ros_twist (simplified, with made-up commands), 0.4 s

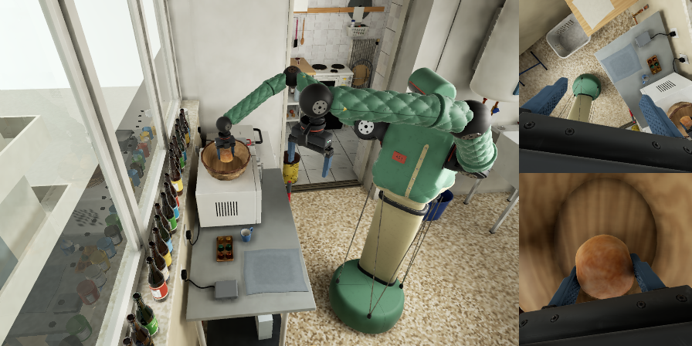R 497 -903 341, 0 0 -100, -85 52 0, 71. L 865 -161 824, 0 0 -100, 0 -100 0, 110. Camera 1555 210 1379, -62 -50 -61, -64 77 1

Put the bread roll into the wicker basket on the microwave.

right_twist: {linear: {x: -0.001, y: 0.001, z: -0.072}, angular: {x: 0.00, y: 0.00, z: 0.00}}
right_gripper: {position: 0.071}
left_twist: {linear: {x: -0.001, y: 0.003, z: 0.001}, angular: {x: 0.00, y: 0.00, z: 0.00}}
left_gripper: {position: 0.110}
